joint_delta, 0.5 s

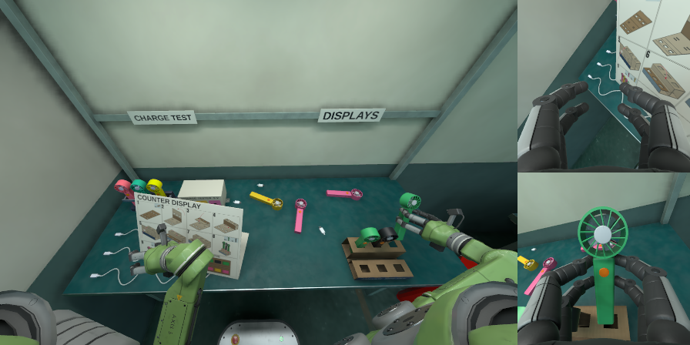R joints 69 -14 71 47 92 -104 64, 453 -561 201, 87 13 -48, 4 -98 -20, 23, tips 18 -19 146, 18 20 146, -18 20 145, -18 -19 146. L joints -17 -29 17 141 -5 -141 159, 321 337 211, 28 77 -57, 59 -61 -53, 45, tips 18 30 147, 18 -31 147, -18 -31 147, -18 31 147. Torso joints 722. Base. Camera 113 -4 772, 71 -1 -70, -2 -100 0

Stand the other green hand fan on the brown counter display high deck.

R603446421522730538306485t500532483i500455472m500456473r500543473 L500500500500500500500500t500500500i500500500m500500500r500500500 B500500500
